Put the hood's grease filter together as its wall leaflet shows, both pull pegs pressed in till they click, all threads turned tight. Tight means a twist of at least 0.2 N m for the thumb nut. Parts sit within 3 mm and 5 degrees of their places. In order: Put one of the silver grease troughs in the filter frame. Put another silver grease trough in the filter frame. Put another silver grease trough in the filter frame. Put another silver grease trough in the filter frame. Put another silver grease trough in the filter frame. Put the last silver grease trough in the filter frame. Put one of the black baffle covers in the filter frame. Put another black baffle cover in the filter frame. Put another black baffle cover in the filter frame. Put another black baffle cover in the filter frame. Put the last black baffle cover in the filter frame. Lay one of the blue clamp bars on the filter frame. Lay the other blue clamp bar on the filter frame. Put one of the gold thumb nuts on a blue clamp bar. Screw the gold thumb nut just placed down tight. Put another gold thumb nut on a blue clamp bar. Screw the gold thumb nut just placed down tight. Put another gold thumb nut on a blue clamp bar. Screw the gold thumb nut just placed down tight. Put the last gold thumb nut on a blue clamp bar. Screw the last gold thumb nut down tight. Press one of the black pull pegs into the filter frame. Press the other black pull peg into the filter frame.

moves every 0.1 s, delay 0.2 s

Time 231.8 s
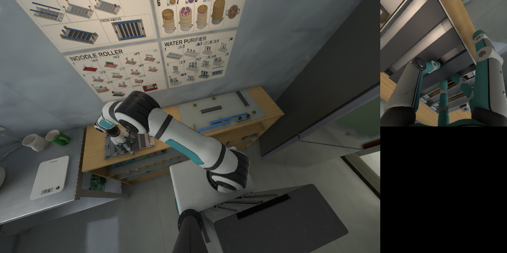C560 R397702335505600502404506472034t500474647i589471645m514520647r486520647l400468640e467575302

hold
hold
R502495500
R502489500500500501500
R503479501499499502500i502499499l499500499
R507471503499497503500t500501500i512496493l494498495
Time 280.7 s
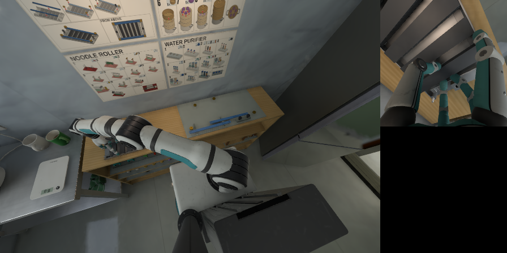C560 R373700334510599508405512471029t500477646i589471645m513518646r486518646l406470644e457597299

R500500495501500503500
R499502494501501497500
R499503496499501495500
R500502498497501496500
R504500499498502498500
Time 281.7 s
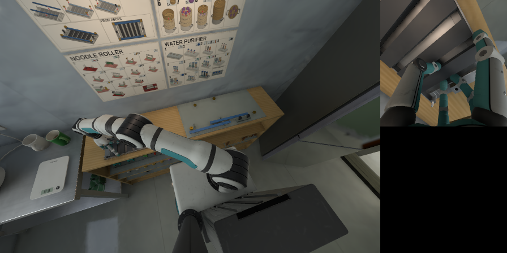C560 R374702333507600503404508474029t500477647i589471645m513518646r486519646l406470644e457596300

R500500501t500503499m499498499r500498499
Rt500499500m500501500r500501500
R501499499r499501500
Rt500500499m501500500r499501500
Rt500500499m501500500
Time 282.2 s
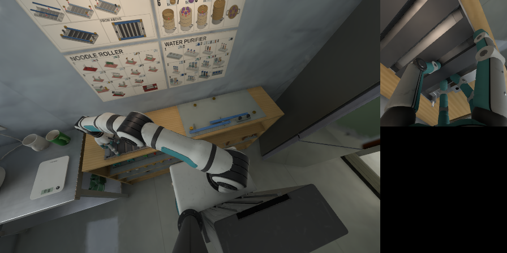C560 R374702334506600501404506473032t500475647i590471645m514519647r486519646l405470643e457597301

Rt500498500m502502500r498502500
Rt500498500
R501498499t500498500r499501500
R501495499500500501500i498500501
R502490500
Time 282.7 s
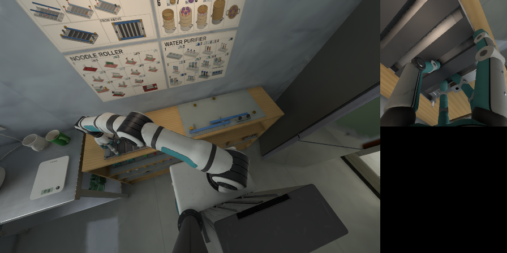C560 R374702334506600501404506473036t500474646i590471645m515521647r484521646l406470643e457597301

R504479500500499502500i502499499l498499499
R508470501499498504500i513496493l490496493
R521470504499495504500i518495489l486495490
R537477507499491503500i517495488l488496491
R551485509500487501500l491497493
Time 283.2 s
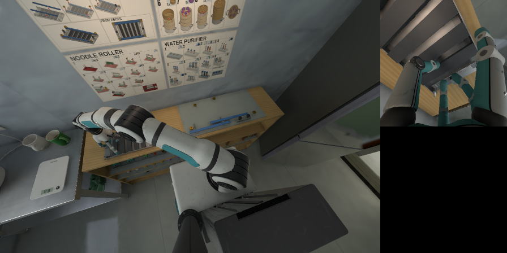C560 R377692335501600500405501469038t500473647i600467640m516522647r484522646l398467639e462583301

R560491511500485500500i507498494l494498494
R564494512500484500500i505498496
R564495513500484500500l497499497
R563495512500484499500
R559495511500485499500
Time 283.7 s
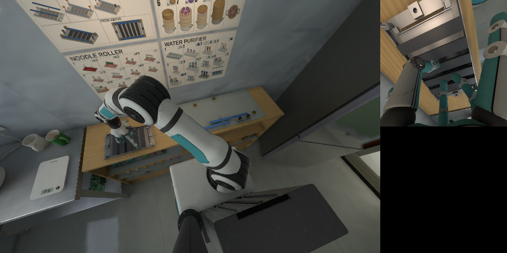C560 R408687341499600500417499445038t500473647i613463629m516522647r484522646l389464630e479559303

R546496508500488499500
R531497505500492499500
R515498502500496499500
hold
hold
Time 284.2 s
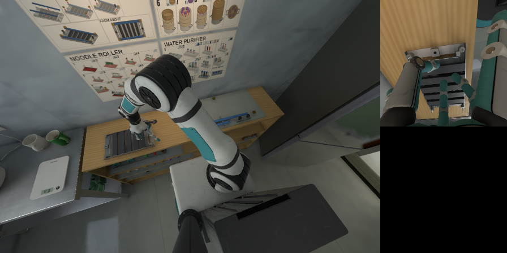C560 R428686344499600500429499430038t500473647i613463629m516521647r484522646l387463629e488551304

hold
R505499500500508500500t500502500m499498500r500499500
R511498501500518500500t500505500m497496500r502497500
R518497502500532500500
R524496503500545500500t500501500m499499499r500501500
